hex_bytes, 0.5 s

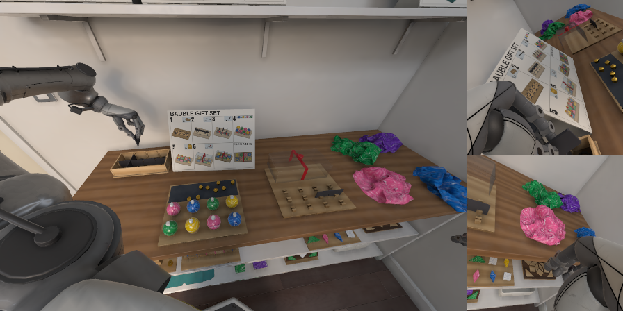R 550 418 109, 0 100 0, 46 0 89, 104, tips 9 -10 133, 25 112 135, 6 113 135, -11 113 131. L -427 370 578, 10 99 -5, -92 7 -38, 0, tips 17 -43 134, 26 -57 135, 7 -57 135, -11 -47 60. Base. Head 27 40. Camera 1377, 0 64 77, 100 0 0

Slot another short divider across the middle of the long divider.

8078037FF8008008000008008008008008008008008008008008008006AC9D1C5680382FA97FFF800800800800800800800800800800800800800800800800800
